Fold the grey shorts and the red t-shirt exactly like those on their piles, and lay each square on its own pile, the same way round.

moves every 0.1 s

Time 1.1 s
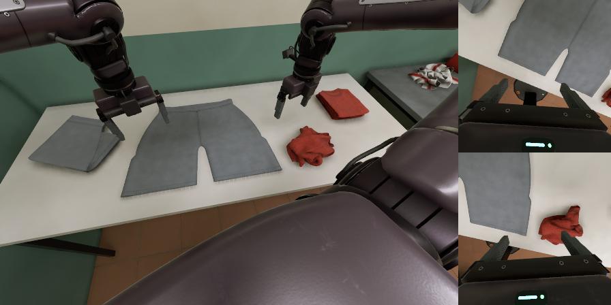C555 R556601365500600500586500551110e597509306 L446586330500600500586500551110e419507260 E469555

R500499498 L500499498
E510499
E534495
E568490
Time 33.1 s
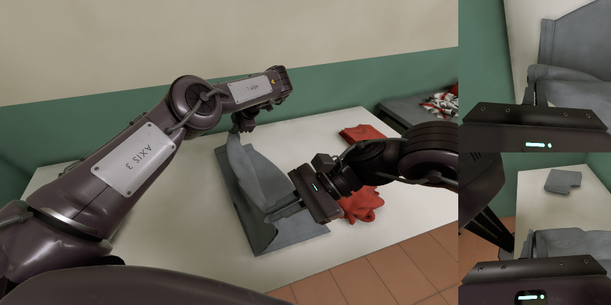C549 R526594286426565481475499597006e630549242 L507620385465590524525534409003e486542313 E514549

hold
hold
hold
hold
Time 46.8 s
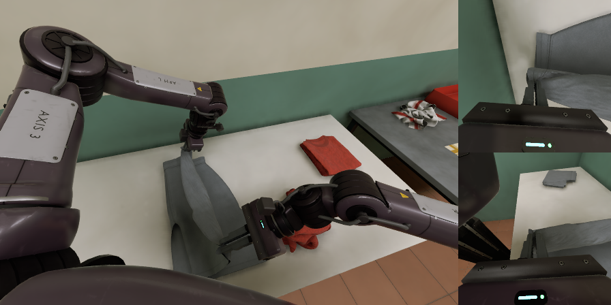C549 R498609274419554478475501597006e622564255 L459627368456588519523531408003e439527318 E514549

hold
hold
hold
hold
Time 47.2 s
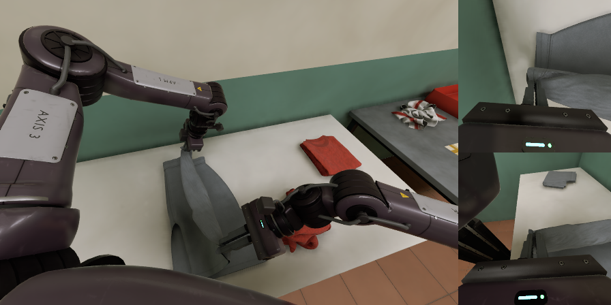C549 R498608274418554478475501597006e622564255 L459627367456588518523531408003e439527318 E514549

L501499501
R501499499 L501499502
hold
hold
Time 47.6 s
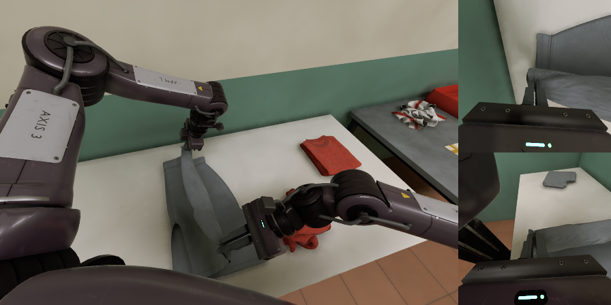C549 R498608274418554478475501597006e622563254 L459627368456588518523531408003e439527318 E514549

hold
R499500499
B498504500
B492514500
B484527500
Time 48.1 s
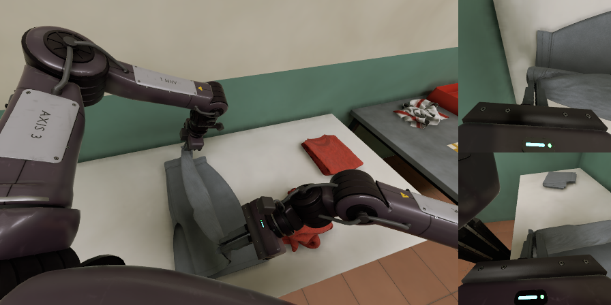C549 R498608274418553478475501597006e620563254 L458627368456588518523531408003e437527318 E514549

B478539499
B474546500
B473549500
B474546500
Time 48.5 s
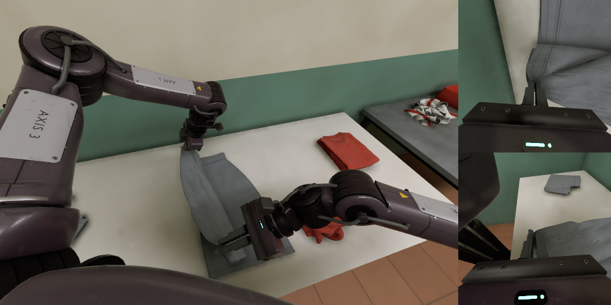C549 R498608274419554478475501597006e626564256 L459627368457588519523531408003e443527319 E514549

B478538499
R505500500500500501500 B485526499
B493513500
hold
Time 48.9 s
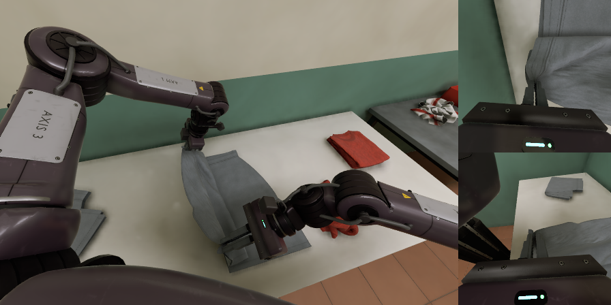C549 R500608275418553479475501597006e625564254 L460627369456588519523531408003e442527319 E514549

hold
hold
hold
hold
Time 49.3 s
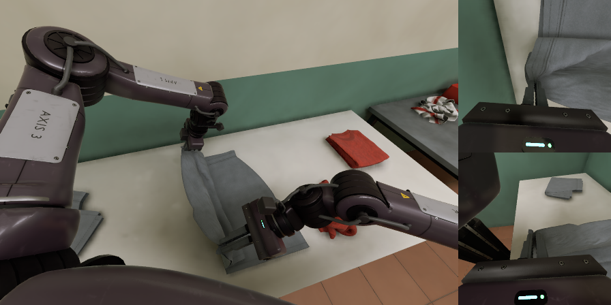C549 R498608274418553478475501597006e622564254 L459627368456588518523531408003e439527318 E514549

hold
hold
hold
hold
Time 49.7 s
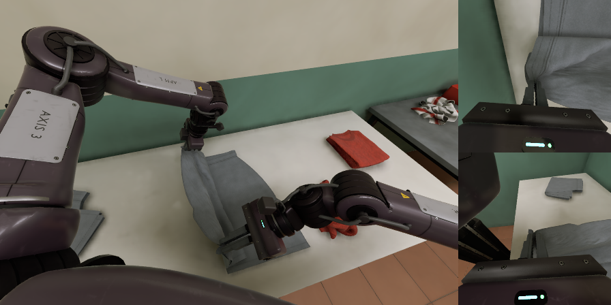C549 R498608274418553478475501597006e622564254 L459627368456588518523531408003e439527318 E514549

hold
hold
R499493499500500501500 L501495499
R500487499 L503491499501500501500
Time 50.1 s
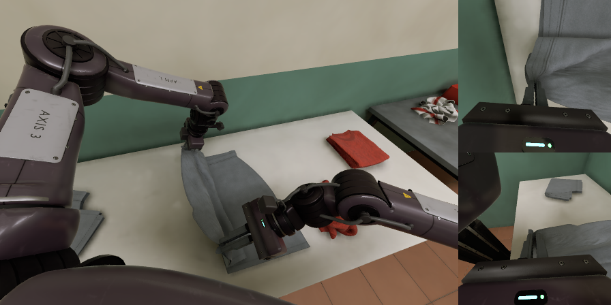C549 R498606274418552478475500597006e623563254 L460626368456588519523531408003e439527318 E514549

R500482499500500502500 L505488499
R500480499499500503500 L506486499501499501500e512491498
R499478500499500503500 L506485499501499502500e516487497
R499478500500500503500 L506485499502499502500e514490498
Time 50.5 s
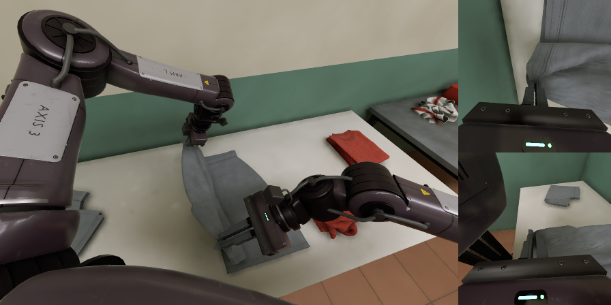C549 R498598275416549478475500597006e624561253 L462620368454587519523533409003e443523317 E514549

R500481500500500503500 L504487499e511493498
R500486499 L503490499501500501500e510494498
R499492499 L502494499e507497499
R499497499
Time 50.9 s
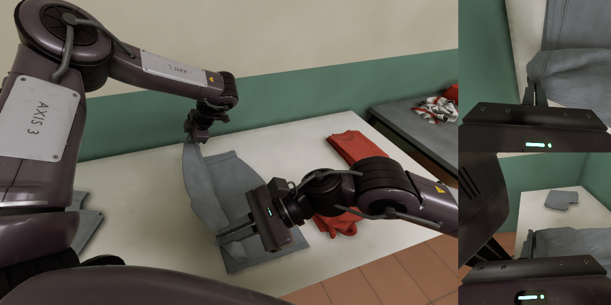C549 R498593275415547478475500597006e624560252 L464617368453586520523534409003e446519316 E514549

L499500499
R499499499500500501500
hold
hold
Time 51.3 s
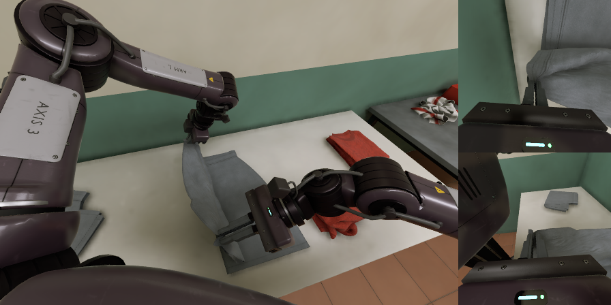C549 R498593275414547478475500597006e624560252 L464617368453586520523534409003e446519316 E514549

hold
hold
hold
R499499499
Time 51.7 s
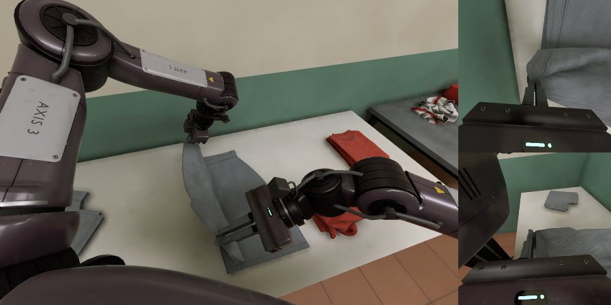C549 R498593275414547478475500597006e624560252 L464617368453586520523534409003e446519316 E514549

hold
hold
hold
R494497498500500501500 L499498499
R489494497499499502500 L499497499500499500500
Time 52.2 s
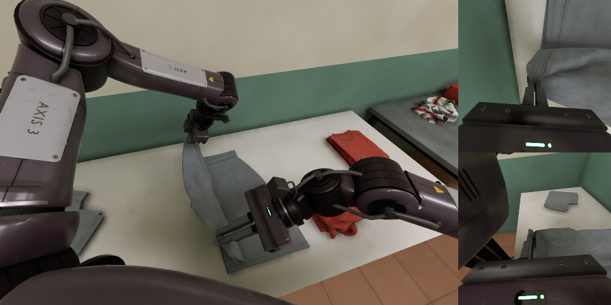C549 R497592275414546478475500597006e624560253 L463617368453586520523534409003e446519316 E514549

R485492496499499503500 L498497499500499501500
R483491496499500503500 L498497499
R484491496499500503500 L498497499
R487493497 L499497499
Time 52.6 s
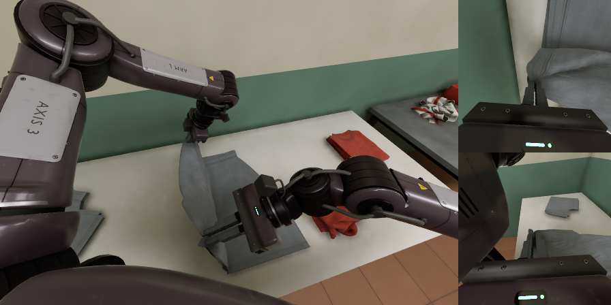C549 R491589273413543477474500597006e621562257 L463616368452585520524534409003e446519316 E514549

R493496498500500502500 L499498499500499501500
hold
R500499499 L500499498500500500500
hold
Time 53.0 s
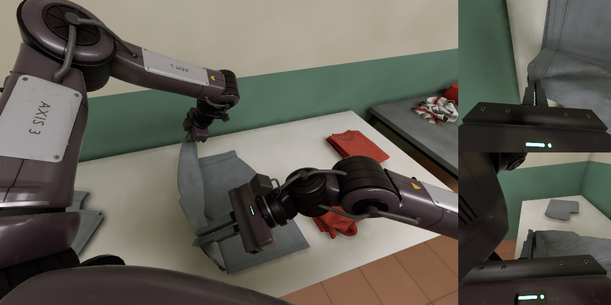C549 R489588273412541477474500597006e620563259 L463615368451585519524534409003e447519316 E514549

hold
hold
hold
hold
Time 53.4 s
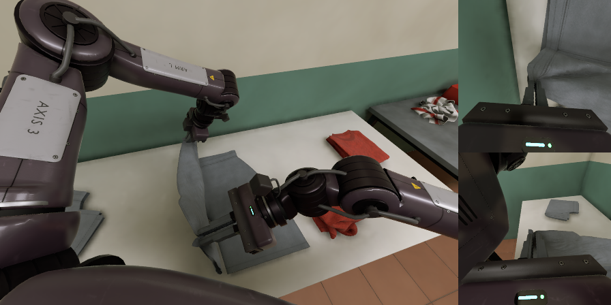C549 R489588273412541477474500597006e620563259 L463615368451585519524534409003e447519316 E514549

hold
hold
hold
hold
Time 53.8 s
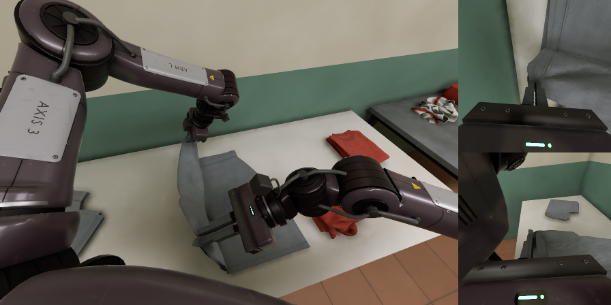C549 R489588273412541477474500597006e620563259 L463615368451585519524534409003e447519316 E514549

hold
hold
hold
hold
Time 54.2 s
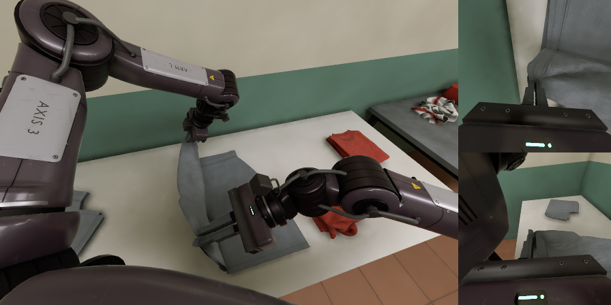C549 R489588273412541477474500597006e620563259 L463615368451585519524534409003e447519316 E514549

hold
hold
hold
hold
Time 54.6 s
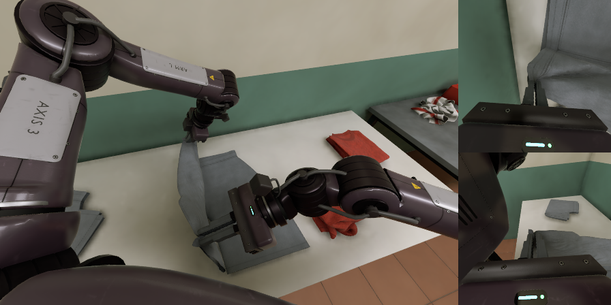C549 R489588273412541477474500597006e620563259 L463615368451585519524534409003e447519316 E514549

hold
hold
hold
hold
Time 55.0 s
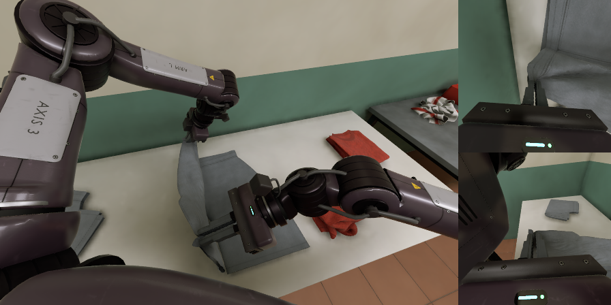C549 R489588273412541477474500597006e620563259 L463615368451585519524534409003e447519316 E514549

hold
hold
hold
hold
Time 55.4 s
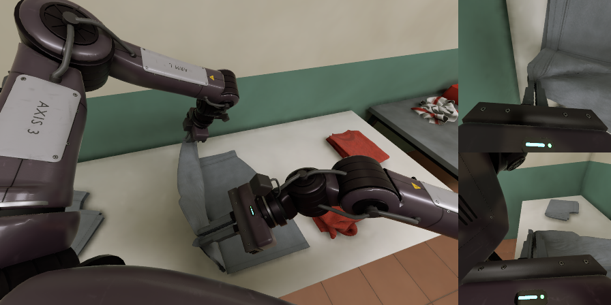C549 R489588273412541477474500597006e620563259 L463615368451585519524534409003e447519316 E514549

hold
R503501499 L502500500
R507502500 L504501500501500499500
R510503501 L505502500501501499500
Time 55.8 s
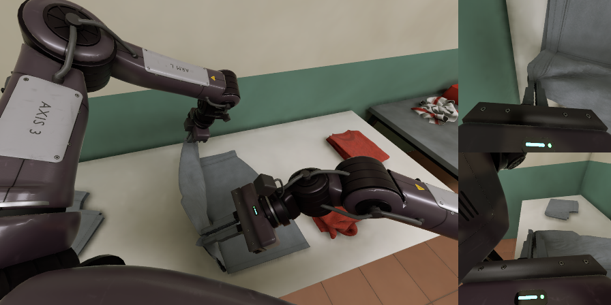C549 R490588274412541477474500597006e621563257 L464616369452586519524534409003e447519316 E514549

R511504500 L506502501501501499500
R513505501500500499500 L507502501501501498500
R514505501 L507503501501501498500
R515506502 L507504501
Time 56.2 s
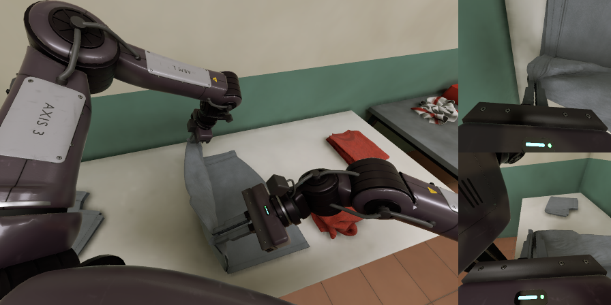C549 R497591275412541477474500597006e624562252 L467618369454586521524534409003e448520316 E514549

R515508502 L509505502501500499500
R516509502 L510506502501501498500
R517509502 L509506502
R516511502e505496489 L508506501
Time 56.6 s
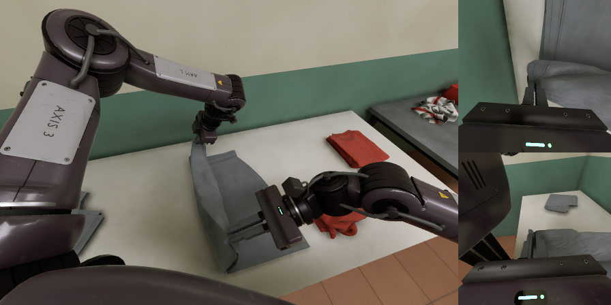C549 R504595276412541477474500597006e627562246 L471620371456587522523534409003e450522317 E514549

R515512502 L508507501501500499500
R515513503501500499500 L508508501
R515515503 L508508502500500499500
R514515502500500498500 L508508502500501499500
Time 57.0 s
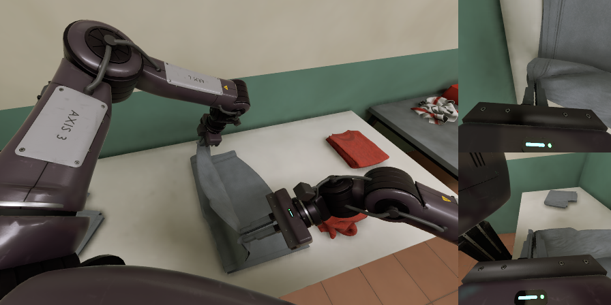C549 R511602278412542477475500597006e628561242 L475624372457588522524534409003e454525318 E514549

R513515502 L507508501501501499500
R511515502500500499500 L506507501501500499500
R510515501 L505507501
R509513501501500499500 L504506501500500499500
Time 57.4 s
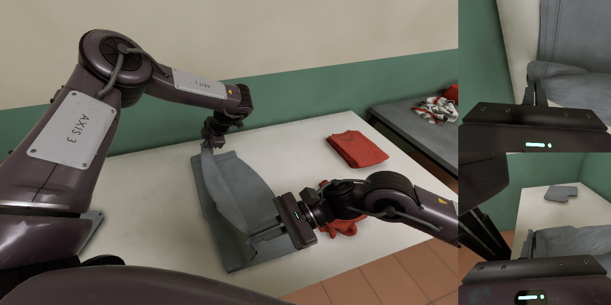C549 R516608279413543477475500597006e629561239 L478628373458588522524534409003e456528319 E514549

R507510501 L503505500
R504505500500500499500
L500500499
hold
hold
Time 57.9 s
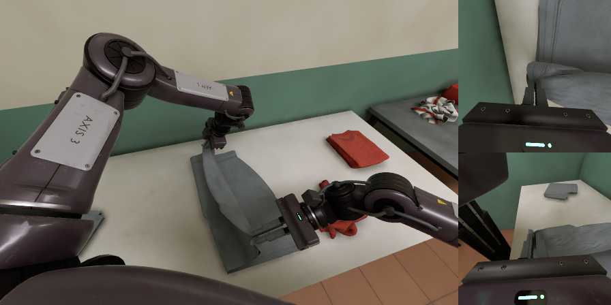C549 R518611279413544477475500597006e629561239 L479629373459588522524534409003e457529319 E514549

hold
hold
L498499499
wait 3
R499500499
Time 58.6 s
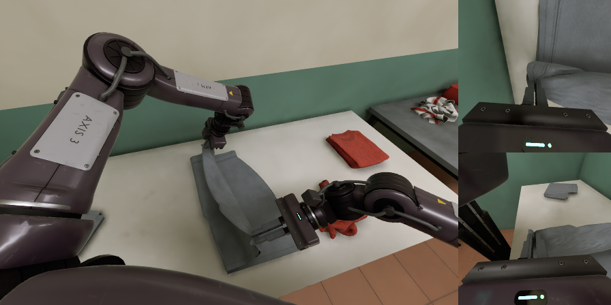C549 R518610279413544477475500597006e629561239 L479629373459588522524534409003e457529319 E514549

R500501499 L499500499
R503505500 L501502500
R506509501500500499500 L504505500
R509512502 L506507501
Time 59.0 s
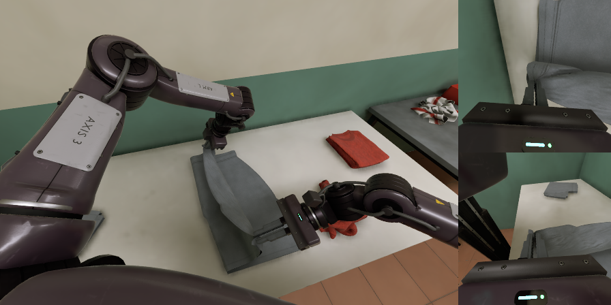C549 R519613280414545477475500597006e629562238 L480630373459588522524534409003e458530319 E514549

R511515502501500498500 L507508501
R512517502 L507509501
R513518502500500498500 L507509501500500500500
R514519503500500498500 L508510501
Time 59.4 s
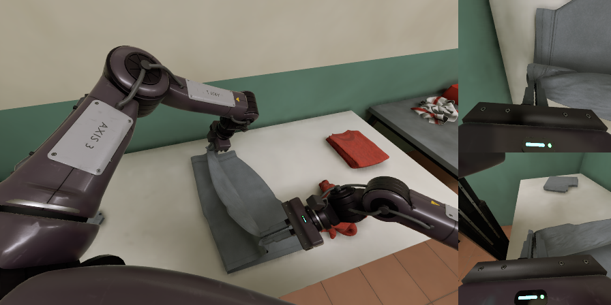C549 R524619281414546478475500597006e629562238 L483634374459588522524534409003e462534320 E514549

R514520503501500498500 L509510502500500501500
R515520503501500497500 L510511502499500501500
R516521504501500497500e499499504 L510511502
R516521504501500496500 L510511501
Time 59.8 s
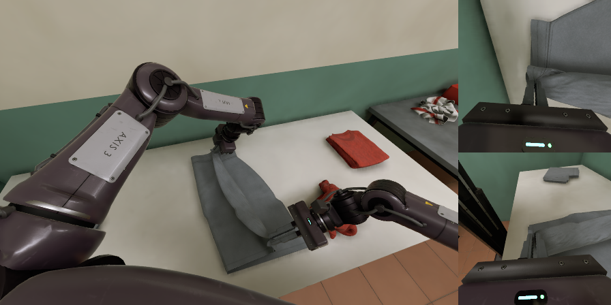C549 R532629283416550478475500597006e629563238 L488639375458588521524533409003e469540319 E514549

R515520504502500494500 L510511501
R515520502502500493500 L509511502500500500500
R515519503502500493500 L509511502
R515518503501500493500 L509510501500500500500
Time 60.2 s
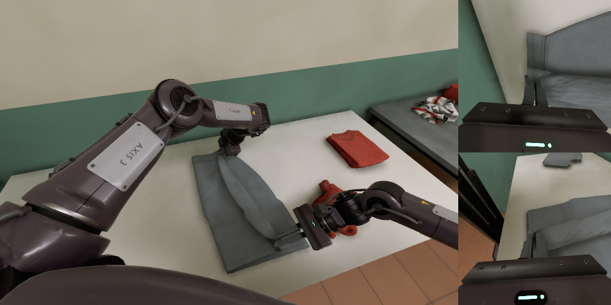C549 R539638285421558480475500597006e629563239 L493645376457588520524532408003e476547317 E514549

R513517502501500494500 L508510501
R512515502502500494500 L506509501499500500500
R510513501501500495500 L505508500
R509511501501500496500 L505506500
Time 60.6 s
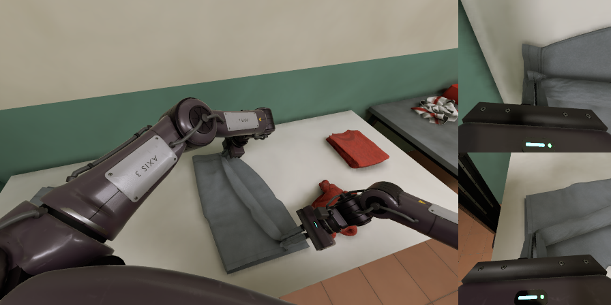C549 R545645286426565481475500597006e628563240 L496649377457588519524531408003e482554314 E514549

R507509501501500497500 L504504500
R503504500501500498500
R500501499 L498500498
hold
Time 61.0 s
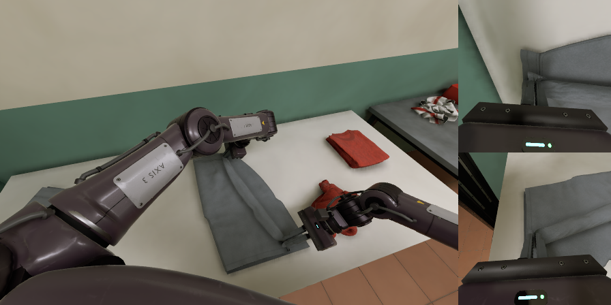C549 R547648286428567481475500597006e628563240 L498650378457588519524531408003e484557312 E514549

hold
hold
L498499498500500501500
hold
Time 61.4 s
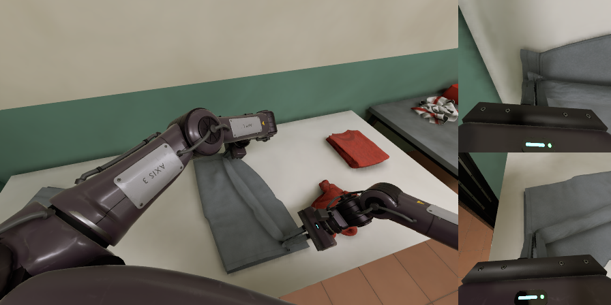C549 R547648286428567481475500597006e628563240 L498651378457588519524531408003e485558312 E514549

L498498497
hold
hold
hold
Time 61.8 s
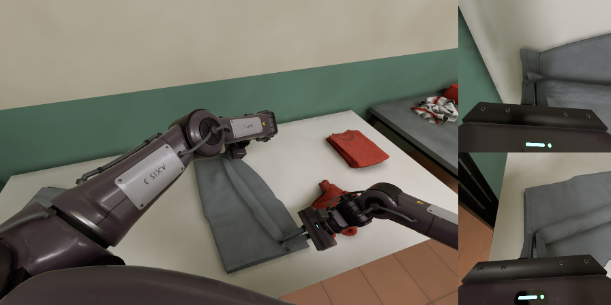C549 R547648286428567481475500597006e628563240 L498650378456588519524531408003e485558312 E514549

hold
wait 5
R501499500500500500511 L498499498500500499514
R502498500500500500527 L498498498500500499530
R503498500
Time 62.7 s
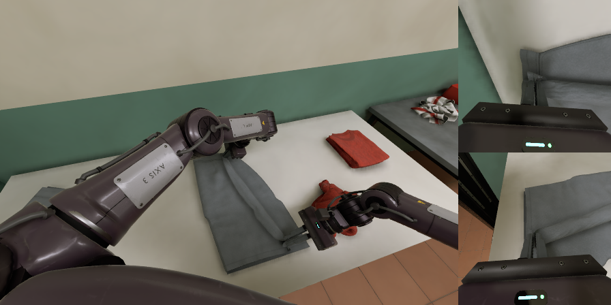C549 R548648286428567481475500597006e628563240 L498650378457588519524531408003e485557312 E514549

R503498500500500500540 L498498497500500500540
R503497500500500500540 L499498498500500500540
R502497500500500500530 L499498498500500500529
R501498500
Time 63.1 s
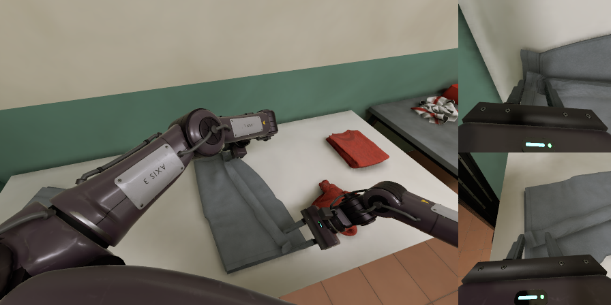C549 R549647287428567481475500597046e628563239 L498650378457588519524531408050e485557312 E514549

hold
hold
hold
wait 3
R502497500500500498500 L499495498
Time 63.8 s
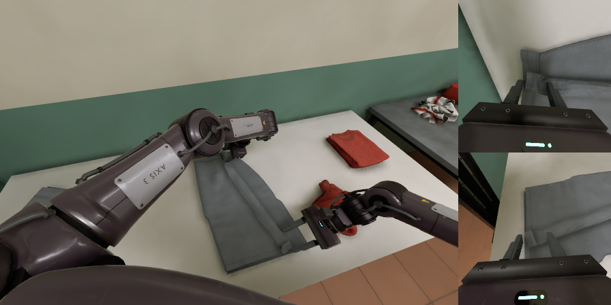C549 R549647287428567481475500597050e628562239 L498650378457588519524531408050e485557312 E514549

R505494501500500497500 L499491498501500499500
R506491501501500496500 L499489498501501498500
R507489501501500496500 L499487498501501497500
R508488502501500496500 L499485497501501497500
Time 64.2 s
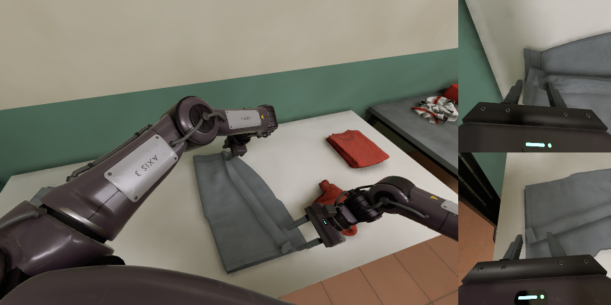C549 R552644288431570482475500597050e629560238 L499646378459589520524531408050e481551315 E514549

R508487501501500495500 L499484497500501497500
R506486502502500492500 L498483496499501495500
R504485503503500489500 L496482494498501492500
R502484507504500486500e499487510 L493482489498502490500
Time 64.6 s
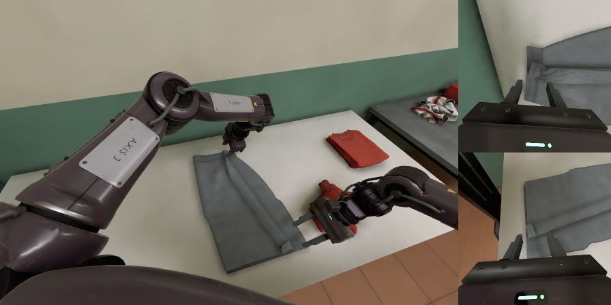C549 R556638289440578484475500597050e630557237 L499638376467592520524529407050e471542318 E514549

R500484511504500485500 L490483484497502489500
R499484515504500485500 L488483479497502489500
R498485517503500485500 L487484476497502489500
R497486518503500486500 L486485474497503490500
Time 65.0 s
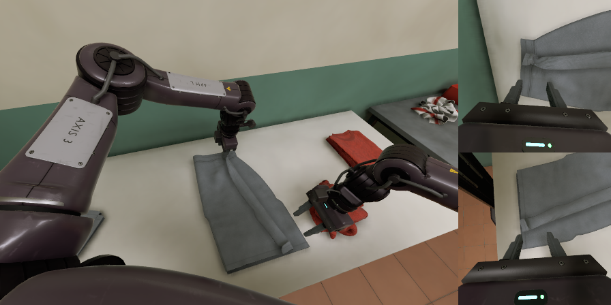C549 R556631295459591489475500597050e628552245 L495631368483597517525521406050e450532320 E514549

R496487517503500488500 L486486474497502491500
R496488515503500490500e488485525 L487488476498501492500
R496490512502500492500e488482522 L489491480498501494500
R498495506501500495500 L493495488498501496500
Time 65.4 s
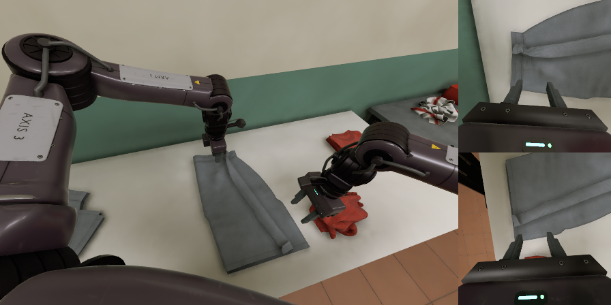C549 R555627302473596493475500597050e624546255 L490627359494599515525516405050e432529317 E514549

hold
R501500500 L501499499500500500500
hold
R497500498500499500505 L500501499500500500506
